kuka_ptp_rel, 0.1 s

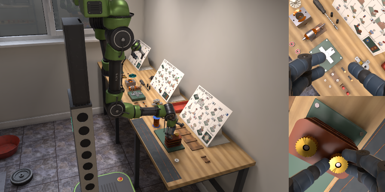R joints -1 -11 92 30 -51 130, 433 -161 93, -1 -1 -100, -79 -62 1, 17, tips 0 -17 144, 12 15 146, -12 17 146. L joints 52 8 122 46 -103 98, 438 545 404, 32 28 -91, 73 -68 5, 32, tips 0 25 145, 12 -24 147, -12 -24 147. Torso joints 819. Base. Camera -198 -1322 1074, 31 83 -47, 94 -34 3

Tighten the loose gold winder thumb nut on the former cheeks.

R: GRIP(1.6)
L: PTP_REL {A1 0.00, A2 0.02, A3 -0.06, A4 0.00, A5 0.02, A6 -0.02}
L: GRIP(31.4)
